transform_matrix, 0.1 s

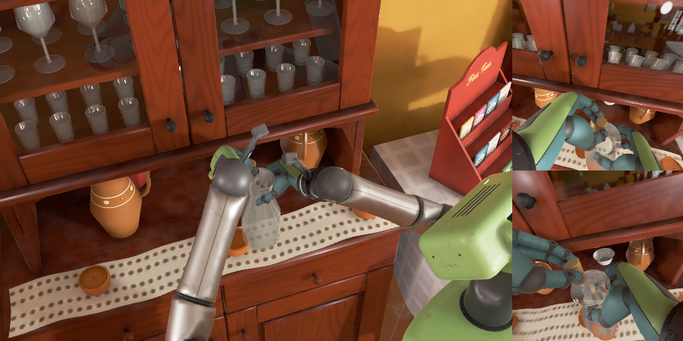R 624 -28 223, 46 56 -69, 76 -65 -1, 46, tips 14 15 125, 20 74 125, 5 78 126, -12 75 122, -27 69 110. L 635 -7 303, 8 -65 -76, -99 -11 0, 17, tips 15 -30 124, 24 -62 125, 6 -62 126, -10 -43 56, -22 -42 51. Camera -146 556 1249, 57 -42 -71, -62 -78 -4
right matrix: 0.450 0.764 0.463 0.624 0.517 -0.645 0.562 -0.028 0.728 -0.013 -0.685 0.223; gripper: 0.046; thumb: 0.014 0.015 0.125; index: 0.020 0.074 0.125; middle: 0.005 0.078 0.126; ring: -0.012 0.075 0.122; little: -0.027 0.069 0.110
left matrix: 0.084 -0.994 0.076 0.635 -0.752 -0.113 -0.649 -0.007 0.654 -0.003 -0.757 0.303; gripper: 0.017; thumb: 0.015 -0.030 0.124; index: 0.024 -0.062 0.125; middle: 0.006 -0.062 0.126; ring: -0.010 -0.043 0.056; little: -0.022 -0.042 0.051

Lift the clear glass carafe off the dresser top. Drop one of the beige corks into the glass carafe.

right matrix: 0.449 0.764 0.463 0.624 0.517 -0.645 0.563 -0.028 0.729 -0.013 -0.685 0.224; gripper: 0.031; thumb: 0.017 0.061 0.108; index: 0.020 0.048 0.118; middle: 0.005 0.059 0.121; ring: -0.012 0.070 0.121
left matrix: 0.079 -0.994 0.071 0.633 -0.752 -0.106 -0.651 -0.015 0.655 -0.002 -0.756 0.291; gripper: 0.003; thumb: 0.016 -0.042 0.121; index: 0.023 -0.057 0.123; middle: 0.006 -0.054 0.122; ring: -0.011 -0.044 0.055
